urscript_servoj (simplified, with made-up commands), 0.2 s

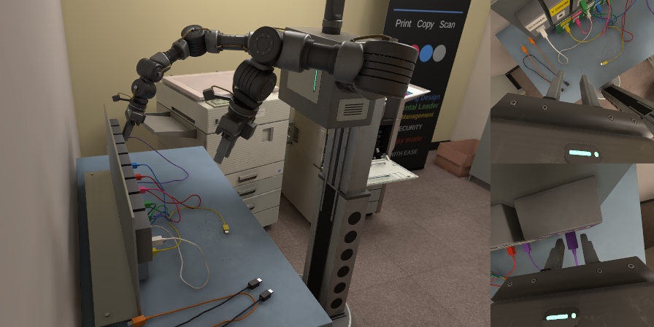R joints 91 38 -119 71 -43 -4 126, 695 -391 181, 41 0 -91, -1 -100 0, 32. L joints 115 56 -104 112 -71 11 105, 529 323 392, 24 -24 -94, -70 -72 0, 32. Torso joints 918. Base. Camera 827 1154 789, -36 -83 -43, -93 37 6
right: servoj([1.5834, 0.6678, -2.0765, 1.2318, -0.7588, -0.0749, 2.1947])
right: rq_move(182)
left: servoj([2.0040, 0.9691, -1.8171, 1.9552, -1.2426, 0.1886, 1.8298])
left: rq_move(181)
set_torso([0.918])
set_base([0.000, 0.000, 0.0000])

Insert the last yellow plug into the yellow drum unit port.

right: servoj([1.5844, 0.6684, -2.0760, 1.2335, -0.7600, -0.0754, 2.1956])
set_base([0.000, 0.000, 0.0002])
